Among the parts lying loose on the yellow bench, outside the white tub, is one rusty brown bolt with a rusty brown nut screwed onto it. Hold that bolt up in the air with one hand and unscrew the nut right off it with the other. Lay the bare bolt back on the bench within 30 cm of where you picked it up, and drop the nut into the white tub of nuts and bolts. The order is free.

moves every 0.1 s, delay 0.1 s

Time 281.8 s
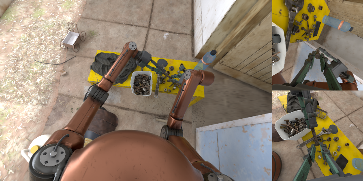C568 R565704353468585542547476585020e552694259 L544697363583544466548413506021e448669306

L500499500480489508500e497499502
L500499500460479517500
L500499500444471524500
L500499500436466527500
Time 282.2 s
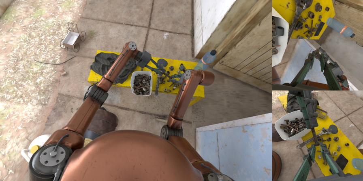C568 R565704353468585542547476585020e552694259 L544697363583543465555426539021e447669307

L500499500433465528500
L500499500432464529500
L500499500431464529500
L500499500431464529500
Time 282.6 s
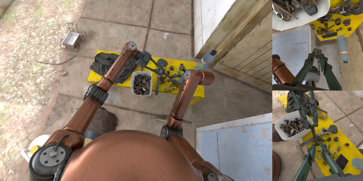C568 R565704353468585542547476585020e552694259 L544697363583543465542491590021e448669307

L500499500431464529500
L500499500431464529500
L500500500432464529500
L500499500432463529500
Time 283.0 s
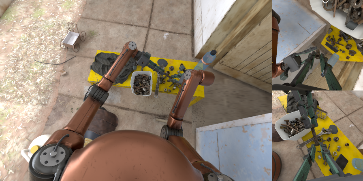C568 R565704353468585542547476585020e552694259 L544697363583543465500563578021e448669306

L500500500432463529500
L500499500431463529500e497502500
L500500500431464529500
L500499500431464529500
